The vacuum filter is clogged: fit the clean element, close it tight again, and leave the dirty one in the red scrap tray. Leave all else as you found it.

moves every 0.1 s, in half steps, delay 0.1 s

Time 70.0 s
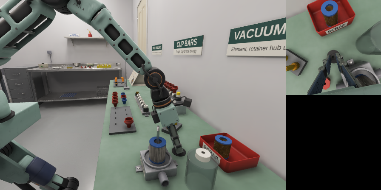C517 R533584362534594503509500400020e444459356

R496424498500504500500
R492410494500506500500
R484404488500506500500
R477404483500506500500
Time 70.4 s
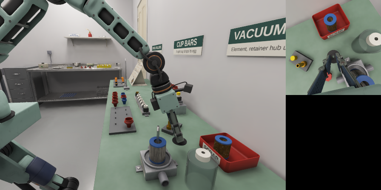C517 R532569361535594502506500400020e437451357

R469410475500506502500
R459420465500508502500
R447432456500508500500
R438446450500506500500
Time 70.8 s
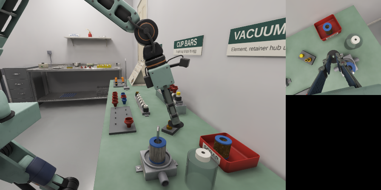C517 R526550356535594500501500400020e425441355

R438468450500504502500
R445492456500504502500
R463510471
R484518486
